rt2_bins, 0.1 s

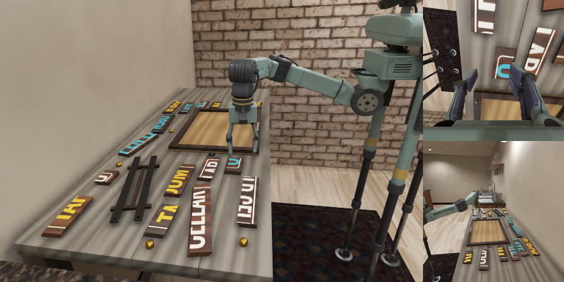R 690 301 80, -1 -1 -100, 100 6 -1, 64. Base. Camera 663 1100 479, 14 -89 -42, -99 -14 -4

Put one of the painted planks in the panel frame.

0 134 128 124 127 127 121 118 128 128 128
